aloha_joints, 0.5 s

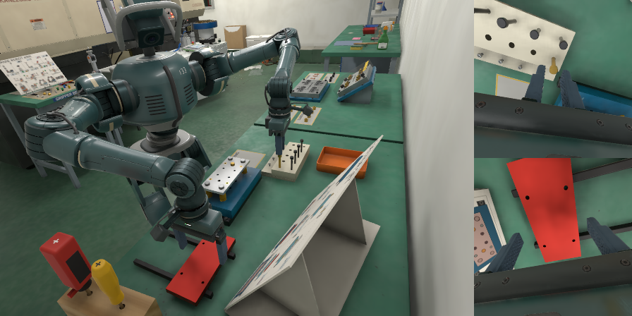R joints 99 32 -113 72 -76 76 -76, 564 -217 65, -1 1 -100, -92 -38 0, 100. L joints 114 44 -118 108 -77 74 87, 440 196 110, 0 0 -100, 48 -88 0, 25. Torso joints 353. Base. Camera 963 -400 565, -67 53 -52, 65 75 -9
[1.989, 0.769, -2.066, 1.887, -1.345, 1.299, 1.512, 0.22, 1.729, 0.559, -1.966, 1.261, -1.334, 1.323, -1.320, 0.91, 0.353, 0.000, 0.000, 0.000]

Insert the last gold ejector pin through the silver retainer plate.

[1.968, 0.762, -2.073, 1.888, -1.362, 1.279, 1.523, 0.22, 1.729, 0.559, -1.966, 1.261, -1.334, 1.323, -1.320, 0.91, 0.353, 0.000, 0.000, 0.000]
